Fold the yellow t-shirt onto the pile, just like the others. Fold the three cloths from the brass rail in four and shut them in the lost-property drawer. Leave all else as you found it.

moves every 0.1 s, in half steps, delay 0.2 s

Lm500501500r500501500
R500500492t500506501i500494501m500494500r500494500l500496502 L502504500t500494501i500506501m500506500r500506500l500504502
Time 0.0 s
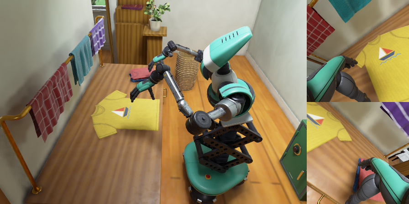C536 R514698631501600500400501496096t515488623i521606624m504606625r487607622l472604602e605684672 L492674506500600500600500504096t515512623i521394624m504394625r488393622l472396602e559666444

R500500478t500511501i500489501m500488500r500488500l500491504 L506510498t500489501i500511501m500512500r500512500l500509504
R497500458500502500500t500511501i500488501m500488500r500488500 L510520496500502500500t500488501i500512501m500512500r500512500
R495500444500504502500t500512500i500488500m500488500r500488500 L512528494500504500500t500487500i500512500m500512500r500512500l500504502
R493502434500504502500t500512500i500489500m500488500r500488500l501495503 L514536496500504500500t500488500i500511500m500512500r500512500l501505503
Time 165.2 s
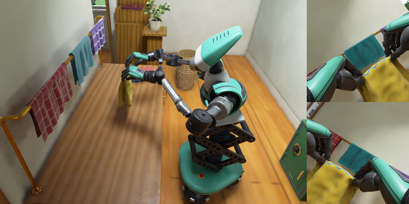C536 R467654558431567473434426486000t515538625i519554626m505553627r488547622l472550609e544681645 L466653526431567528566574485001t516463625i522447626m505447626r487453622l472451609e557657436

hold
hold
hold
hold
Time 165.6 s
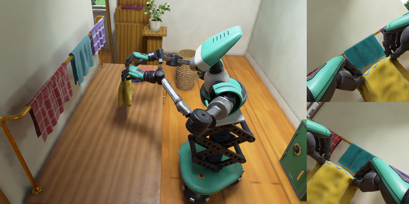C536 R467654558431567473434426486000t515538625i519554626m505553627r488547622l472550609e544681645 L466653526431567528566574485001t516463625i522447626m505447626r487453622l472451609e557657436

hold
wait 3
B500499500
B499495501
B498489502
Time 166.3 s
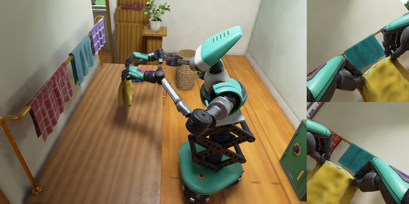C536 R467654558431567473434426486000t515538625i519554626m505553627r488547622l472550609e544681645 L466653526431567528566574485001t516463625i522447626m505447626r487453622l472451609e557657436

B497481503
L502496506500500502500 B496473504
B494465505
B493459506
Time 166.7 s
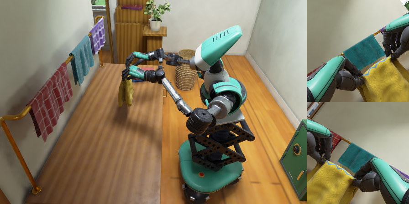C536 R468654562431567473434426486000t515538625i519554626m505553627r488547622l472550609e544681651 L467653530431567527566574486001t516463625i522447626m505447626r487453622l472451609e559657443

R502498504500500502500 B493453506
B492448507
L500500502 B491444508
B490440509
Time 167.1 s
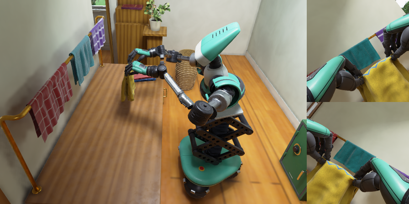C536 R470654577431566472435426484000t515538625i519554626m505553627r488547622l472550609e545681668 L470652545430566526565575487001t516463625i522447626m505447626r487453622l472451609e563657460

B490437510
B490435510
B490434510
R500500500 B490433509
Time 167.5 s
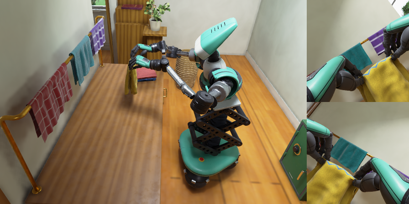C536 R473654598432566470435426483000t515538625i519554626m505553627r488547622l472550609e545681691 L474652566429566524566575489001t516463625i522447626m505447626r487453622l472451609e570657484

B490434510
B490435509
B490438509
B490441508
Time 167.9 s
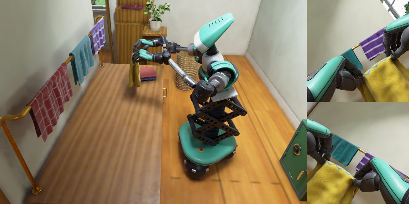C536 R476654621432566468436426481000t515538625i519554626m505553627r488547622l472550609e545681716 L477652589429566522566574490001t516463625i522447626m505447626r487453622l472451609e575657509

B491446508
B492451507
B494456507
B494462506
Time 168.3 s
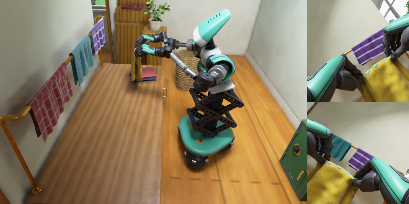C536 R478654641433566466436426480000t515538625i519554626m505553627r488547622l472550609e545681737 L480652609428566521566574492001t516463625i522447626m505447626r487453622l472451609e579657531

B495469505
B496477503
B498484502
B499491501
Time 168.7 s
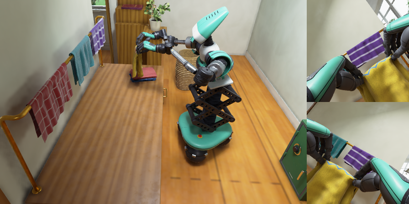C536 R478654654434566465437426479000t515538625i519554626m505553627r488547622l472550609e544681749 L481652622428566519566574493001t516463625i522447626m505447626r487453622l472451609e582657544

hold
hold
hold
hold
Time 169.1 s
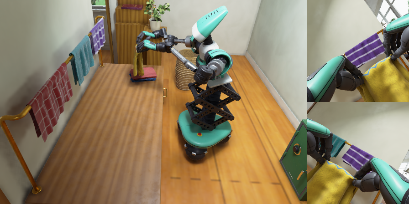C536 R478654656434566465437426478000t515538625i519554626m505553627r488547622l472550609e544681751 L481652624428566519566574493001t516463625i522447626m505447626r487453622l472451609e582657546

hold
hold
hold
hold
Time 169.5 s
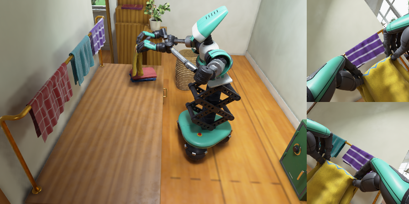C536 R478654656434566465437426478000t515538625i519554626m505553627r488547622l472550609e544681751 L481652624428566519566574493001t516463625i522447626m505447626r487453622l472451609e582657546

hold
hold
hold
hold
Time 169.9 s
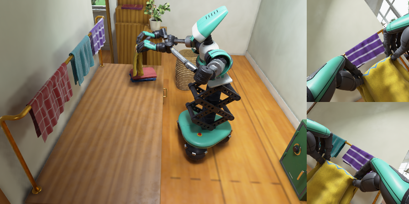C536 R478654656434566465437426478000t515538625i519554626m505553627r488547622l472550609e544681751 L481652624428566519566574493001t516463625i522447626m505447626r487453622l472451609e582657546

hold
hold
hold
hold
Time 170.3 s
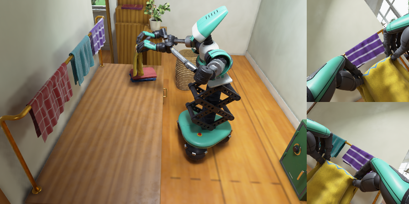C536 R478654656434566465437426478000t515538625i519554626m505553627r488547622l472550609e544681751 L481652624428566519566574493001t516463625i522447626m505447626r487453622l472451609e582657546

hold
hold
hold
hold
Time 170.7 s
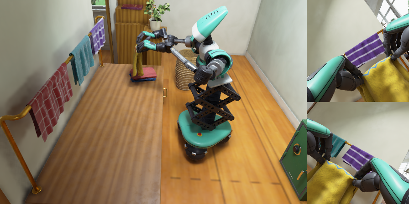C536 R478654656434566465437426478000t515538625i519554626m505553627r488547622l472550609e544681751 L481652624428566519566574493001t516463625i522447626m505447626r487453622l472451609e582657546

hold
hold
hold
hold
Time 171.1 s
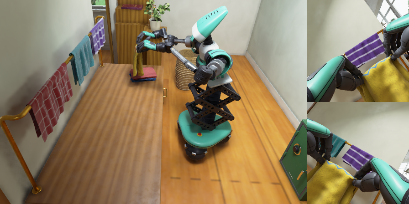C536 R478654656434566465437426478000t515538625i519554626m505553627r488547622l472550609e544681751 L481652624428566519566574493001t516463625i522447626m505447626r487453622l472451609e582657546

hold
R492500504 L494500504
R484502508500498500500 L486502508500498500500
R472502514 L476504514
R464504519500496500500 L468504518500496498500
R458504519500496498500 L462504521500494498500
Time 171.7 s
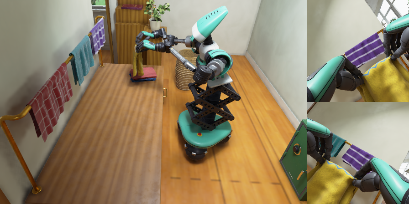C536 R475654657434567465437426478000t515538625i519554626m505553627r488547622l472550609e545681752 L478653626428566519567574494001t516463625i522447626m505447626r487453622l472451609e579657547

R454504521500494498500 L460504523
R454502521 L460504523500496500500
R454504523500496500500 L460504521500494500500
R454504523500496500500 L462504521500494500500e468494532
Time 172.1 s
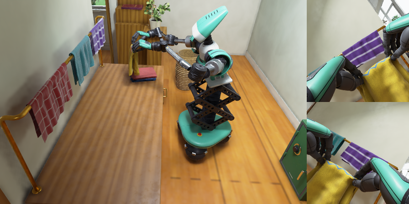C536 R466655661436567462437427476000t515538625i519554626m505553627r488547622l472550609e545681753 L470654630428567517568573496001t516463625i522447626m505447626r487453622l472451609e572657553

R454504523500496500500 L462506523500494500500e470494532
R456504521500496498500 L460504523500496500500e469496536
R456506521502494498500 L460506523500496498500e471496536
R454504521 L460504521500494500500
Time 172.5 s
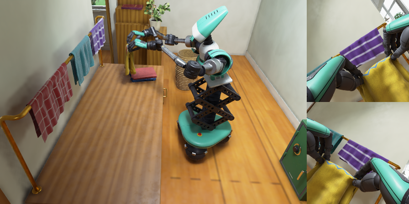C536 R457657666438568461437427474000t515538625i519554626m505553627r488547622l472550609e545681754 L462655634428568514568573498001t516463625i522447626m505447626r487453622l472451609e565656561

R454504523500496500500 L462504523500494500500
R458504519500496500500 L462504521500496500500
R462504519500496500500 L466504518500496500500
R468504514 L474502514500496500500
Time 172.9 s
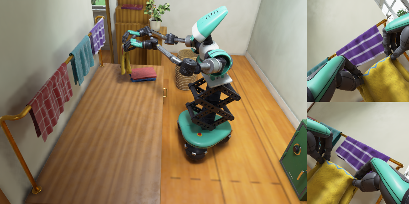C536 R448658670440569459437428471000t515538625i519554626m505553627r488547622l472550609e545679753 L454656639428569511569572501001t516463625i522447626m505447626r487453622l472451609e560656568

R478500510500498500500 L482500512
R490498504 L490498506
R498498502
R500500500
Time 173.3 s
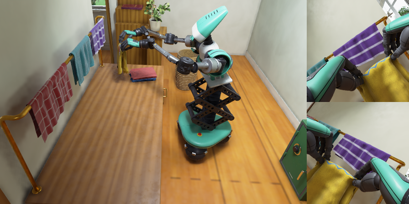C536 R443658672441569458438428470000t515538625i519554626m505553627r488547622l472550609e544678752 L449657641428569510569572502001t516463625i522447626m505447626r487453622l472451609e557656573

hold
hold
hold
hold
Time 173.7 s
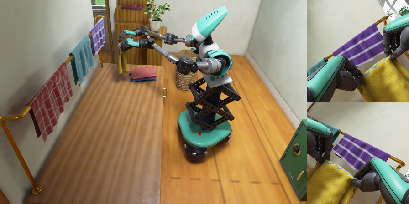C536 R442658672441569458438428470000t515538625i519554626m505553627r488547622l472550609e544678752 L449657641428569510569572502001t516463625i522447626m505447626r487453622l472451609e557656573

hold
hold
hold
hold
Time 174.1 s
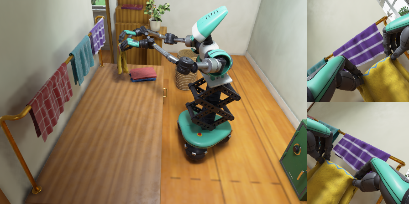C536 R443658672441569458438428470000t515538625i519554626m505553627r488547622l472550609e544678752 L449657641428569510569572502001t516463625i522447626m505447626r487453622l472451609e557656573

hold
hold
hold
hold
